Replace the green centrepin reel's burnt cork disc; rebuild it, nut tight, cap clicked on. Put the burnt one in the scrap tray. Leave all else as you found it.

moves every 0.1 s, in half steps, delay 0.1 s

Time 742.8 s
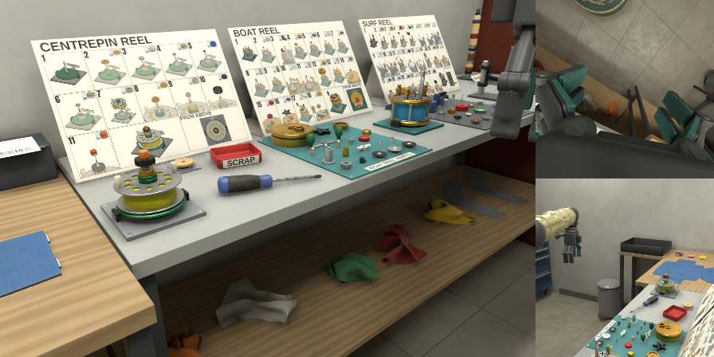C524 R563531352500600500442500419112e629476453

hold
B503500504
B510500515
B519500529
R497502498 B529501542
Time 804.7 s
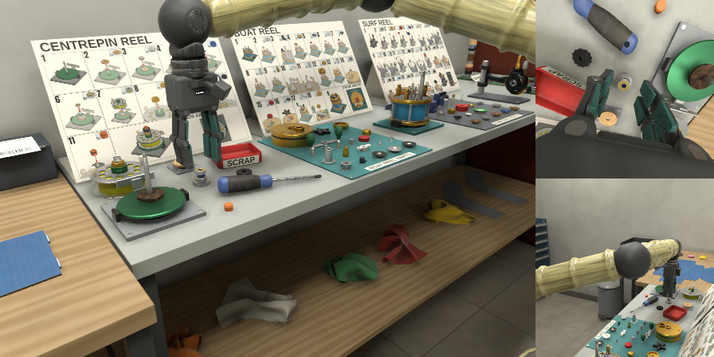C524 R465562433500600500420500440046e561493503

R478414462
R467436440
R457460423
R454486413
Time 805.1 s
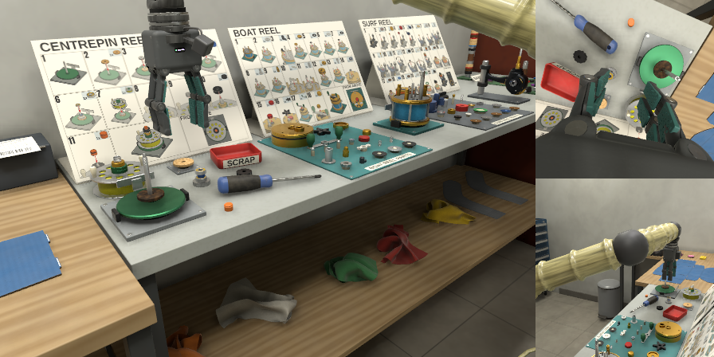C524 R459545422500600499420500440058e558485494

R454508416
R461524431
R472544450
R487566476
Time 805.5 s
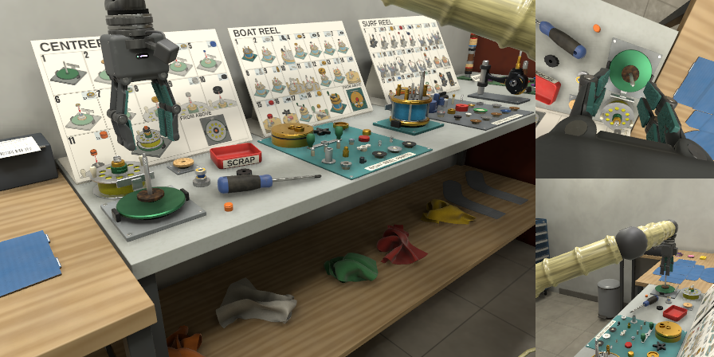C524 R450548406501600500420500440058e548486477

R496578495
R500578503
R502564501
R501546498
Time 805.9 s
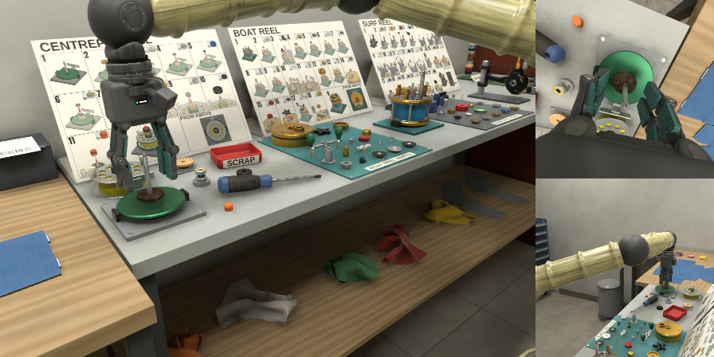C524 R448564404500600500420500440058e544493476

R501526498
hold
hold
hold
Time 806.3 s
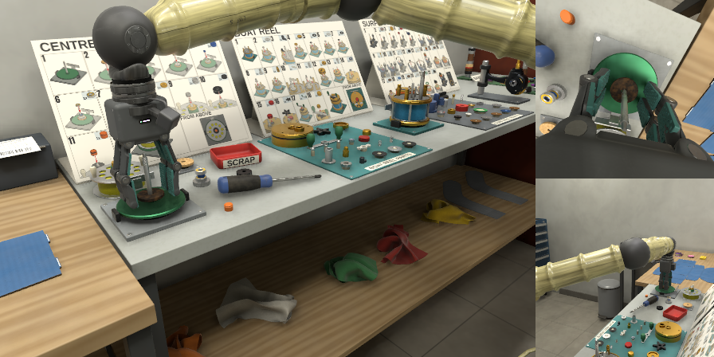C524 R449569404500600500420500440058e543496476

hold
R500500500500500500460
R500500500500500500460
R500500500500500500460
R500500500500500500490
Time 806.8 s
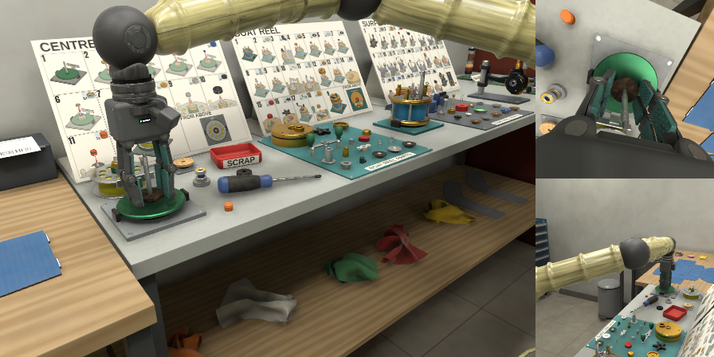C524 R449569404500600500420500440040e544496476

R500492500500500500490
R500472500501500498490
R500448500
R501430498
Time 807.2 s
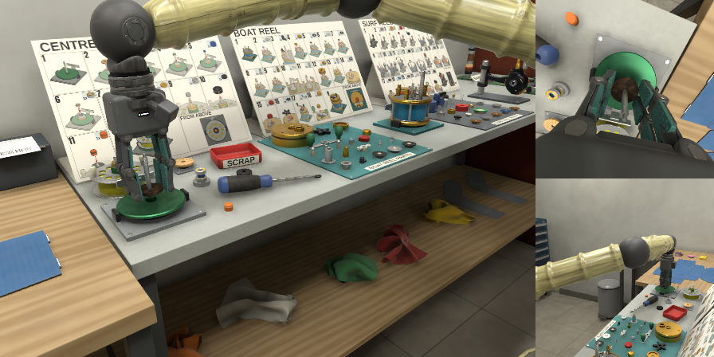C524 R448565404501600500420501440040e544495476

R501422498
R501424498500500500500
R504432508500502500500
R515446528500506500500
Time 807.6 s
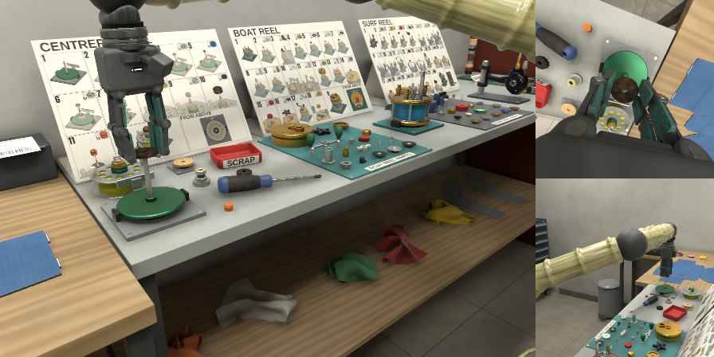C524 R449548404500600500420500440040e546488475

R526464553500508500500
R538480574500508500500
R544492586500508500500
R547496590501508498500
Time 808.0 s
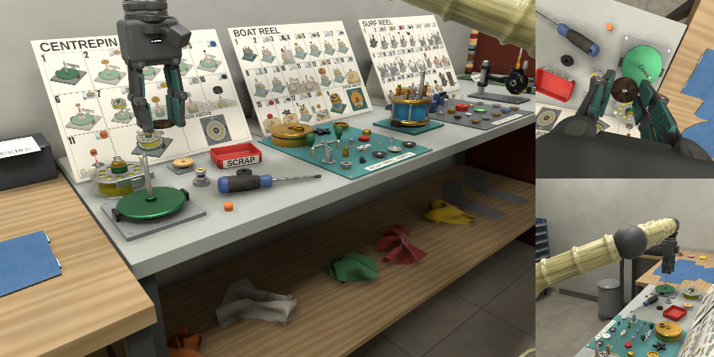C524 R455542417499600500416499445040e552483484

R547498590500508497500
R547500590500508497500
R548498591501508498500
R547500590500508500500
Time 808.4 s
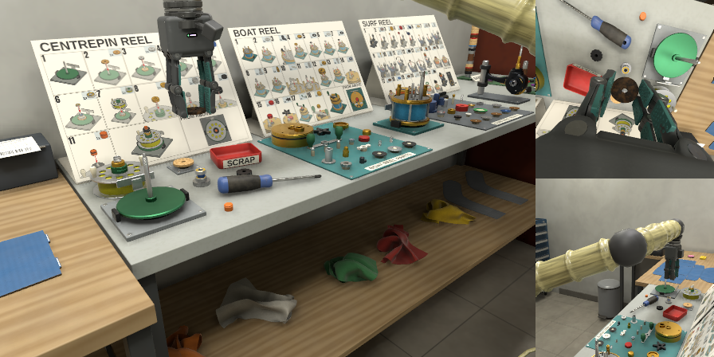C524 R466541437500600500413500450040e564483502

R546506587500508500500
R543522585501510498500
R537544573501510498500
R528570554501508498500
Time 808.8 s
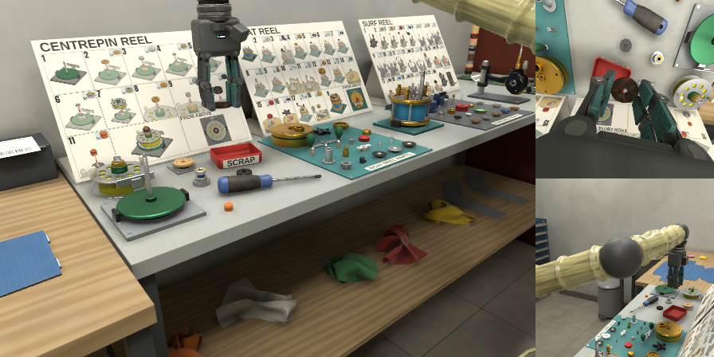C524 R475545456500600500410500456040e577485517

R518580533501508498500
R510574517501508498500
R505558506500506500500
R503542502
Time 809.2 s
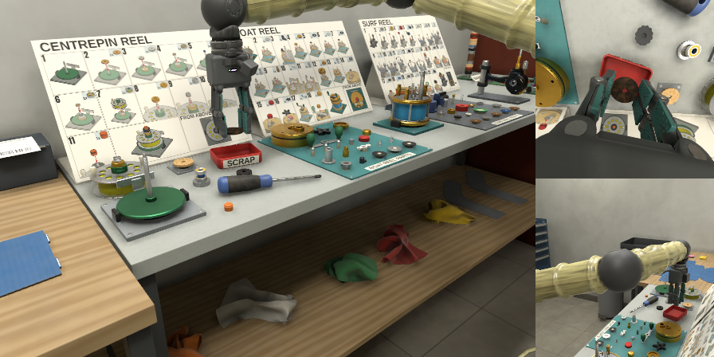C524 R479561463501600500408501462040e581491523

R500526500
R500510500
hold
hold
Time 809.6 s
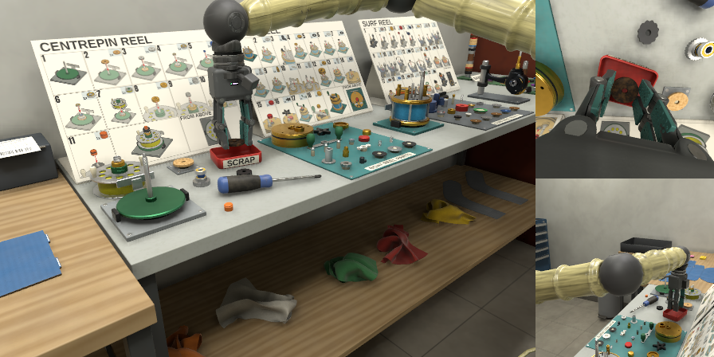C524 R479566464501600500407501462040e581494524

hold
hold
hold
R500498497
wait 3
R501516498
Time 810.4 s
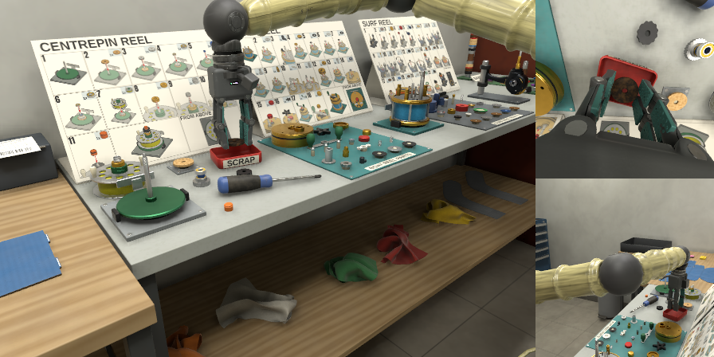C524 R479566463500600500407500462040e581494524

R502532497500502500500
R501534498
R501526498
R502516497
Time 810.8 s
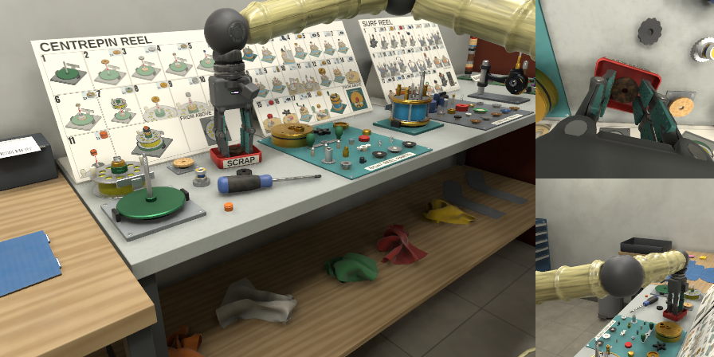C524 R479572463501600500407501463040e581496524

R501510498
R500506500499502502500
hold
hold
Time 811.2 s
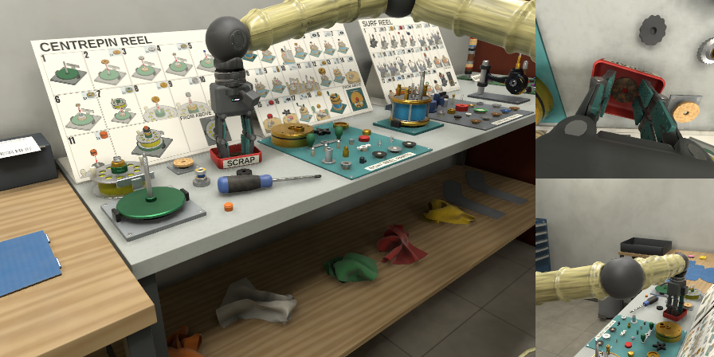C524 R479575463500600500407500464040e580497524

R501498498
R501498498500500500512
hold
hold
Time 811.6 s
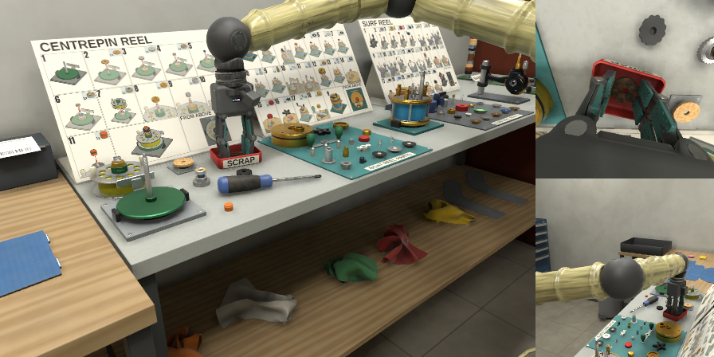C524 R479575463500600499407500464043e581497525

hold
R501496498
R501476498
R498450499e504486498
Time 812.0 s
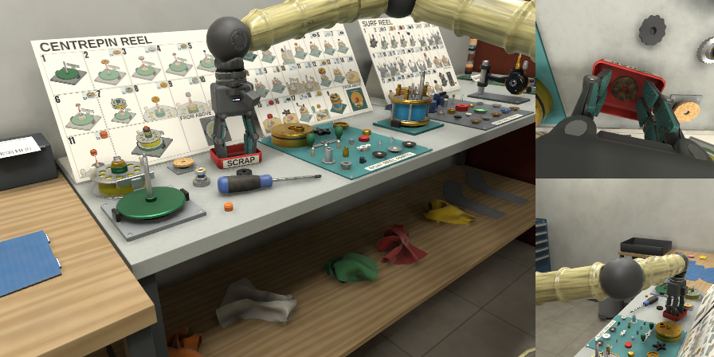C524 R479574463500600499407500464052e581497525

R489422495e497478490
R475412490501498498506
R444430482503490500500
R417458472502480501500
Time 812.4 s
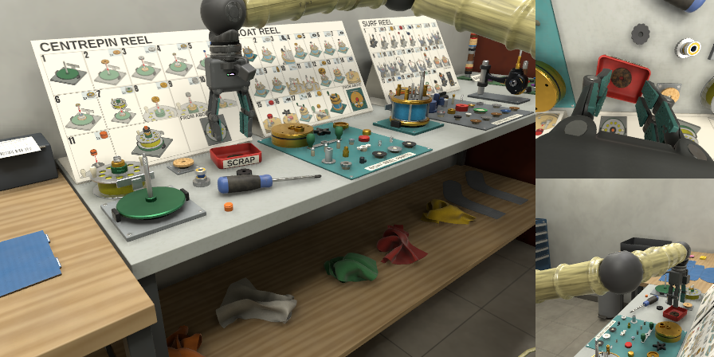C524 R477559462500600500407500464052e580492522

R404494469500476500500
R406518470500476500500
R430544477502478501500
R459558485500480503500
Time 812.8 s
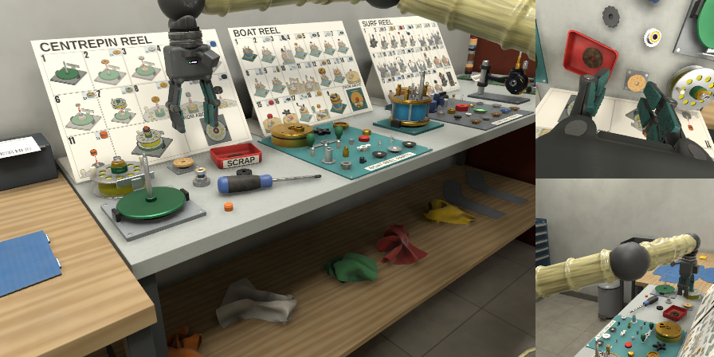C524 R457556456501600500414500449058e565492508

R482552494500486503500
R496536499
R501518498
hold
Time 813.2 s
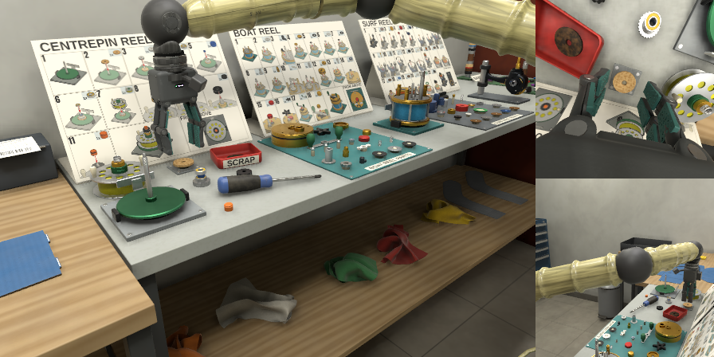C524 R452566454500600500420500440058e560497504

hold
hold
hold
R500516500
R500532500
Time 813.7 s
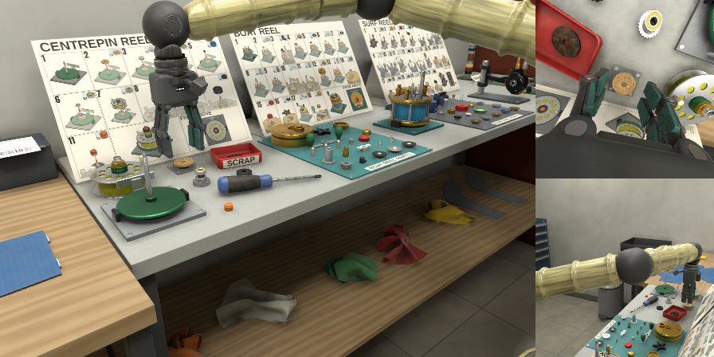C524 R452567454500600500420500440058e560497504

R502534501
R503524500
R501512498
hold
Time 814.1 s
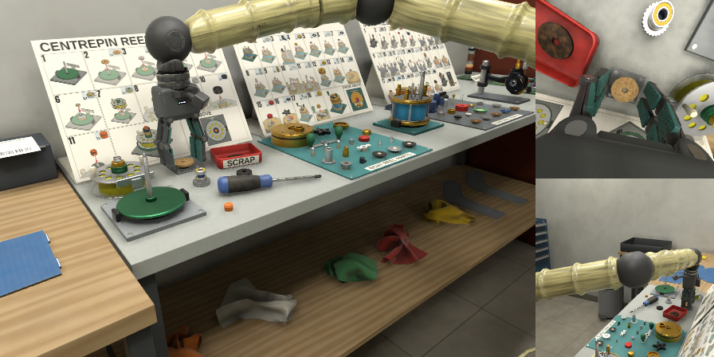C524 R452574455500600500420500440058e560500505

hold
hold
R501498498500500500460
R501500498500500500460
R501500498500500500460
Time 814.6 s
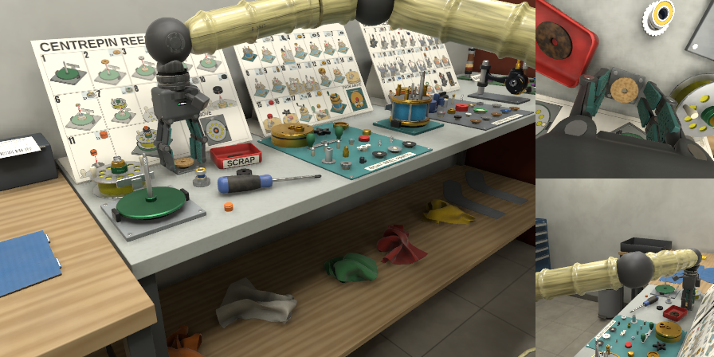C524 R452574454500600500420500440055e560500505

R500500500500500500460
R500498500500500500490
R501498498500500500490
R501496498500500500490
R500480500
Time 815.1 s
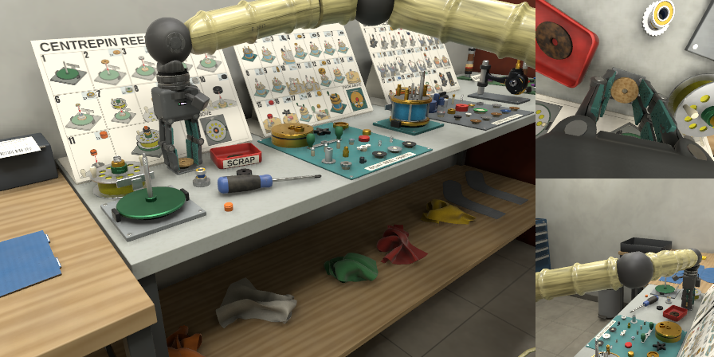C524 R452574454500600500420500440040e560500505

R500458500
R501434496
R499418492
R498410482
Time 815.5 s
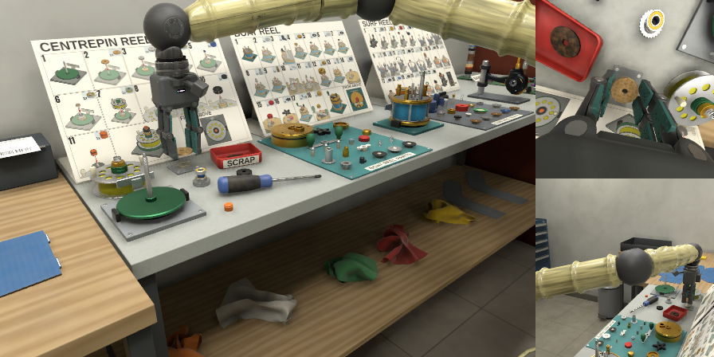C524 R452565454500600500420500440040e561496505

R498412464
R496430440
R492450421
R493474407
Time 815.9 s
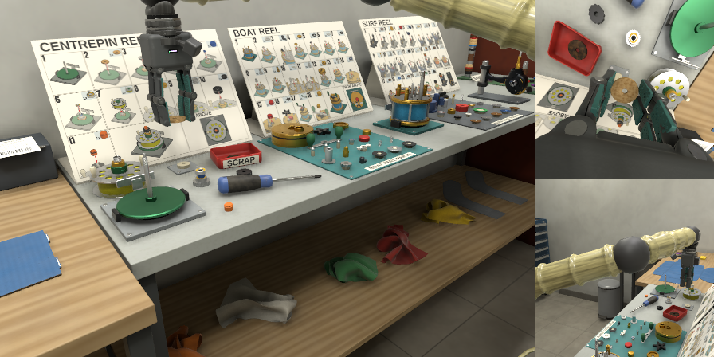C524 R451547447500600500420500440040e560488499

R494490402
R494498402
R494502402
R494504405
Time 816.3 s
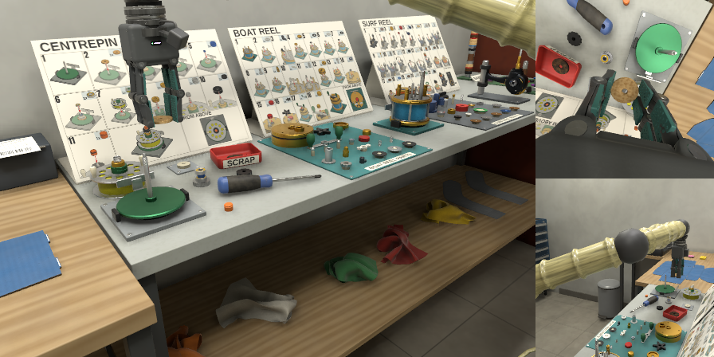C524 R450544426500600500420500440040e553485487

R494506415
R496512433
R496518453
R497516476
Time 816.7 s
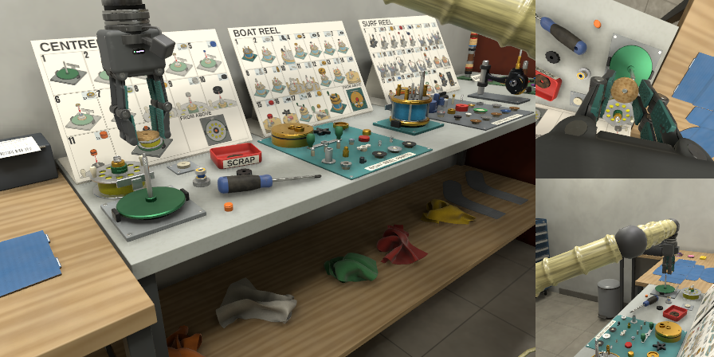C524 R449545407500600500420500440040e547485476

R501512491
R503506500
hold
hold
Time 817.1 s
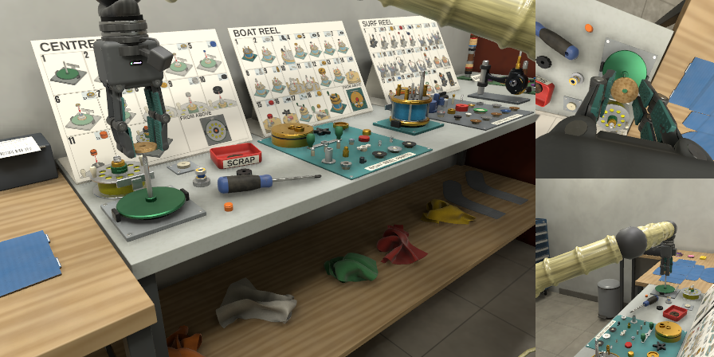C524 R449548404500600500420500440040e546486474

hold
R500506500
R500512500
R500516500
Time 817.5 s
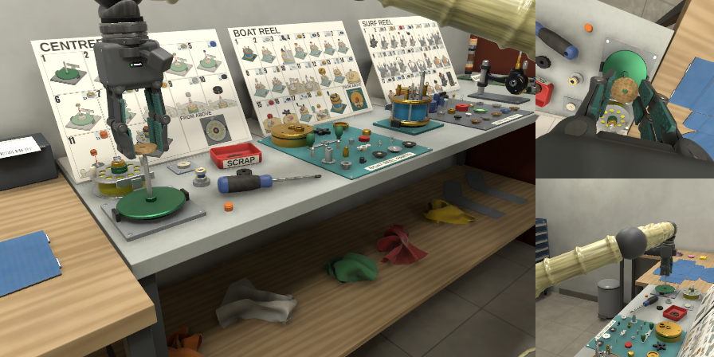C524 R449549404500600500420500440040e546487474

R500514500
R500514500
R498512499
R500508500
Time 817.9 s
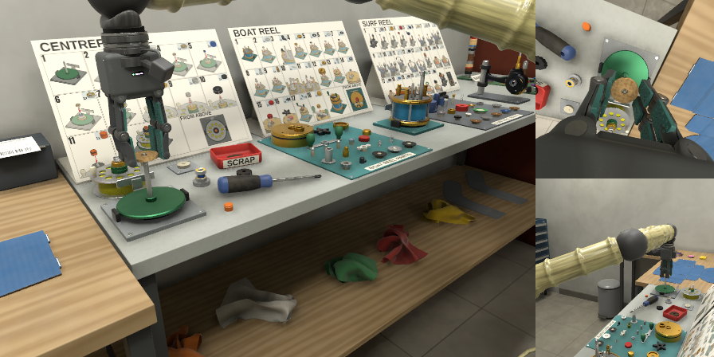C524 R449552404500600500420500440040e546488475

R500504500
hold
hold
R500520500
R500542500
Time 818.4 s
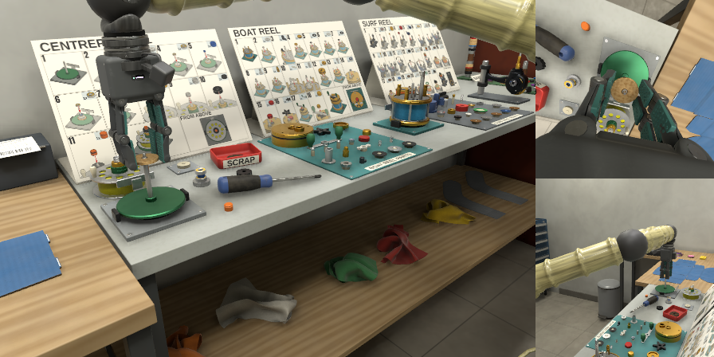C524 R449553404500600500420500440040e545488475

R500556500
R500554500
R500544500
R500532500
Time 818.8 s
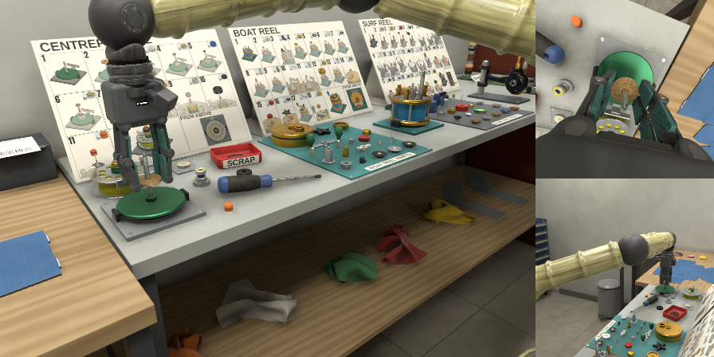C524 R449564404500600500420500440040e544493476

R500520500
R500514500
hold
hold
